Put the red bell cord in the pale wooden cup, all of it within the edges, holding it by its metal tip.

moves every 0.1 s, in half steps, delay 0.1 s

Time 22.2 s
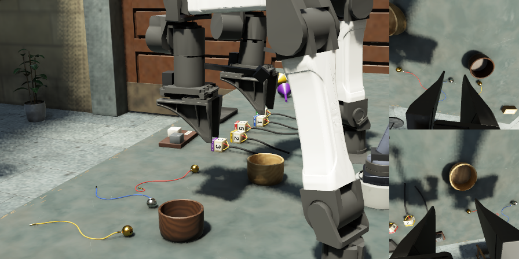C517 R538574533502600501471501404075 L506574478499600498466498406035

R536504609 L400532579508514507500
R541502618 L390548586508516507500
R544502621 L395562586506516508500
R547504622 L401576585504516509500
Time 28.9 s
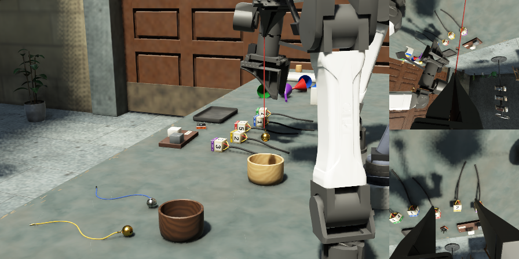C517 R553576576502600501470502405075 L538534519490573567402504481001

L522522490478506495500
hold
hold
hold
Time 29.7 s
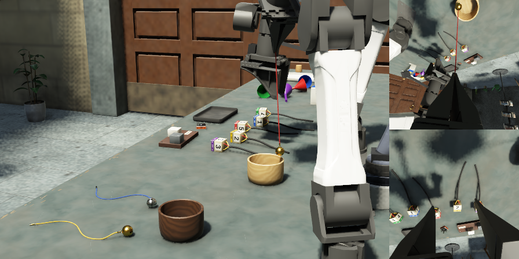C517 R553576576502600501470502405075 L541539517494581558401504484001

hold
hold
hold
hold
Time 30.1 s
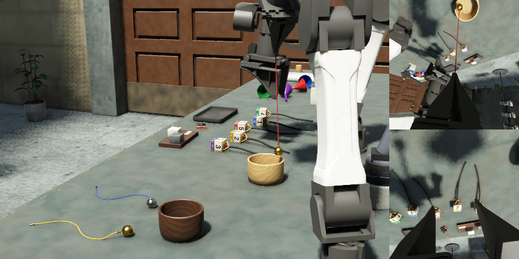C517 R553576576502600501470502405075 L541539517494581558401504484001

hold
hold
hold
hold
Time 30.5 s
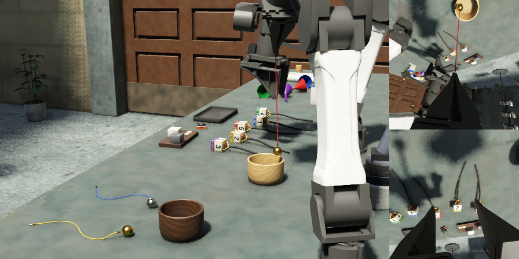C517 R553576576502600501470502405075 L541539517494581558401504484001

hold
hold
hold
hold
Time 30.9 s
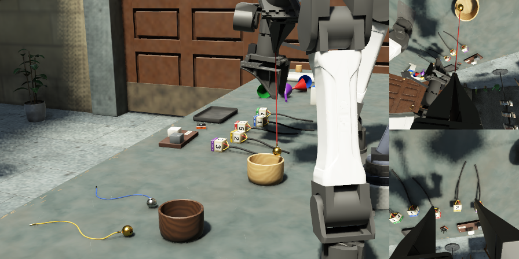C517 R553576576502600501470502405075 L542539517494581558401504484001

hold
hold
hold
hold
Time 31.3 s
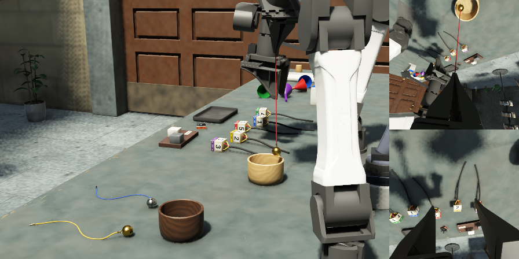C517 R553576576502600501470502405075 L542539517494581558401504484001

hold
hold
hold
hold
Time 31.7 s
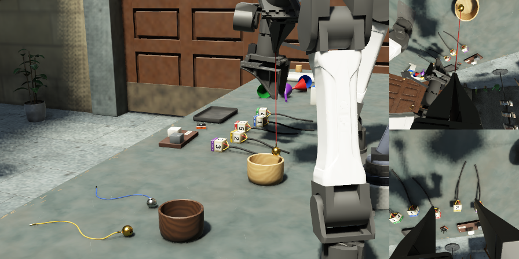C517 R553576576502600501470502405075 L542539517494581558401504484001

hold
hold
hold
hold
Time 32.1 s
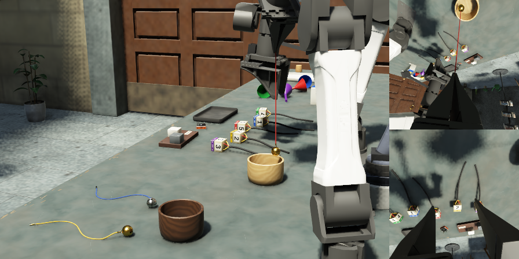C517 R553576576502600501470502405075 L542539517494581558401504484001

hold
hold
hold
hold
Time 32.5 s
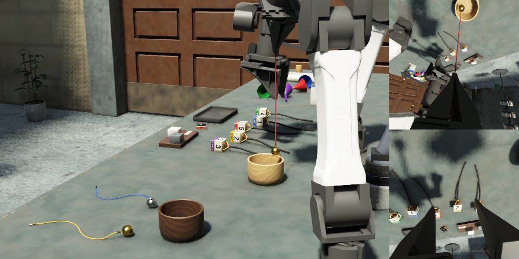C517 R553576576502600501470502405075 L542539517494581558401504484001

hold
hold
hold
L504512503496500500500
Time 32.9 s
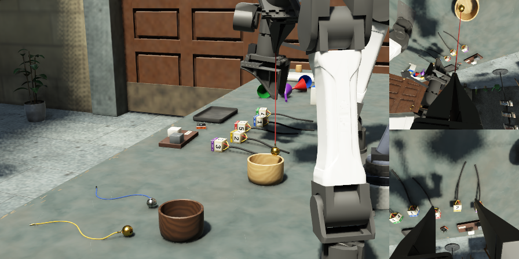C517 R553576576502600501470502405075 L542539517494581558401504484001

L502524504493500499500
L502542504488500499500
L501558502486498498500
L497566504483496497500
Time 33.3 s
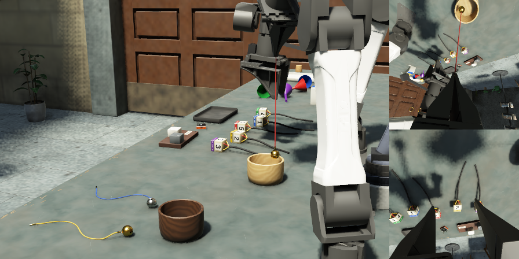C517 R553576576502600501470502405075 L542543517494583555401504484001

L492566502485496496500
L473558500488496497500
L454554497488496499500
L454548496490496498500
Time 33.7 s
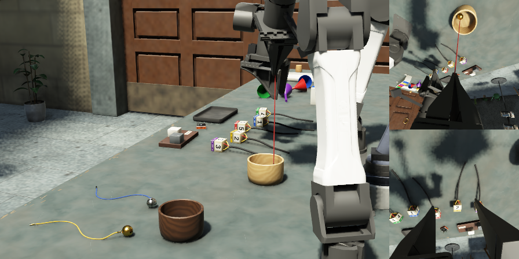C517 R553576576502600501470502405075 L539553517494588548402504481001

L472546498490498498500
L495548498490500498500
L510550502490500498500
L514554502488500497500
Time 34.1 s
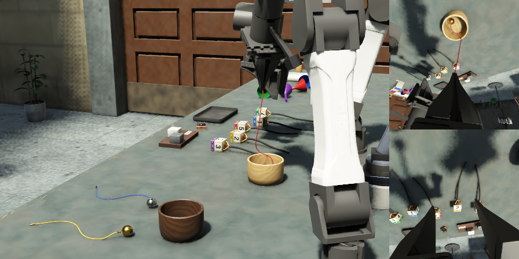C517 R553576576502600501470502405075 L535560517494590543402503480001

L520556504488500497500
L517562503488500497500
L511570499488500497500
L503582496485500496500
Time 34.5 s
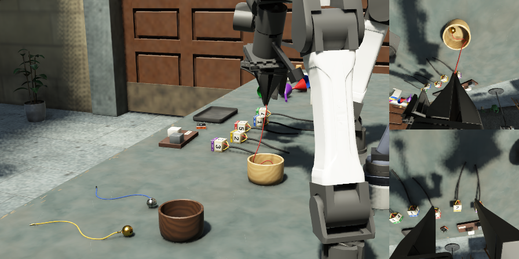C517 R553576576502600501470502405075 L538570517496593537402504480001

L498590496483500497500
L499600498481500498500
L496606497481500498500
L493608495483500497500
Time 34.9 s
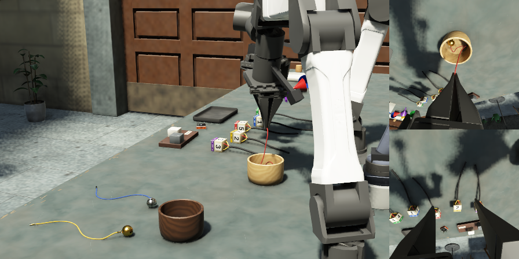C517 R553576576502600501470502405075 L538582517497596529402503479001

L495604494485500496500
L497590493488500497500
L501574493
L501548493495500498500
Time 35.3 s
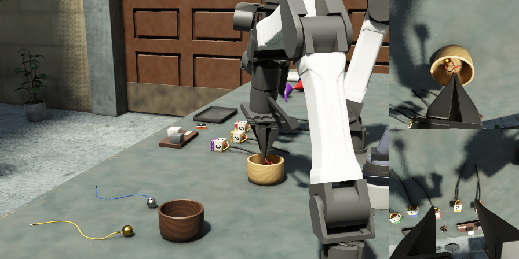C517 R553576576502600501470502405075 L537601516499598520402503479001

hold
hold
hold
L500508500500500500511
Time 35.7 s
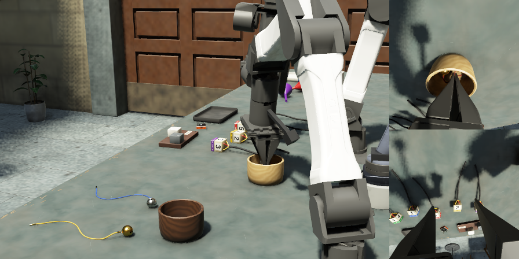C517 R553576576502600501470502405075 L537604515499598519402503478001

hold
hold
L499506498
L499504498
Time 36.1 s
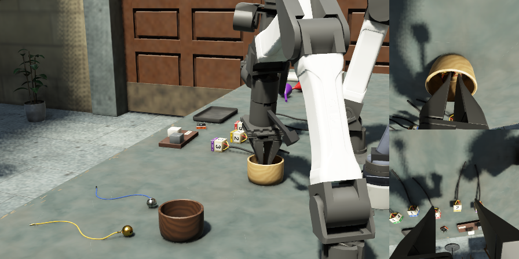C517 R553576576502600501470502405075 L537605515499598519402503478012

L500492500
L501472502
L498434505
L495396507500500500500
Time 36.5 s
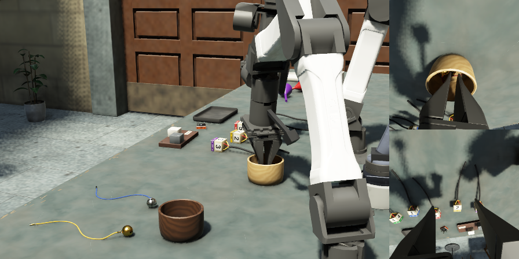C517 R553576576502600501470502405075 L537602515499598518402503479012

L495374504
L497370499
L500394496
L502422495
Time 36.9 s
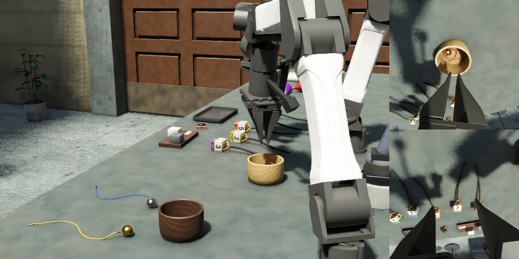C517 R553576576502600501470502405075 L537583516499598518402503479012

L502458495
hold
hold
hold
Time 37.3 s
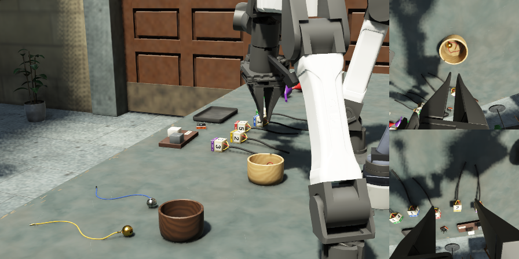C517 R553576576502600501470502405075 L537575515499598519402503479012

hold
hold
hold
hold
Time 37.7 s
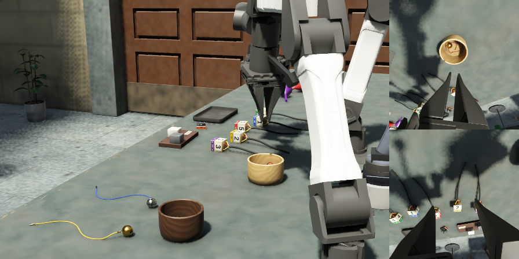C517 R553576576502600501470502405075 L537575515499598519402503479012

hold
hold
hold
hold
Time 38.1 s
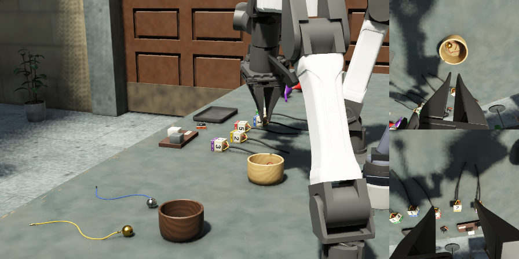C517 R553576576502600501470502405075 L537575515499598519402503479012

hold
hold
hold
hold
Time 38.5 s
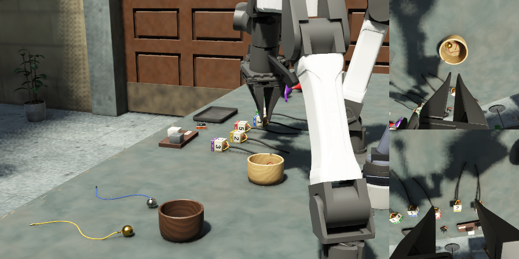C517 R553576576502600501470502405075 L537575515499598519402503479012

hold
hold
hold
hold
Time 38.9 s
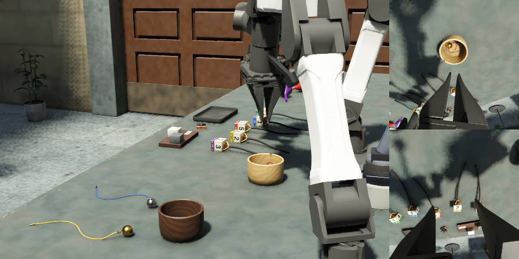C517 R553576576502600501470502405075 L537575515499598519402503479012

hold
hold
hold
hold
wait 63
done
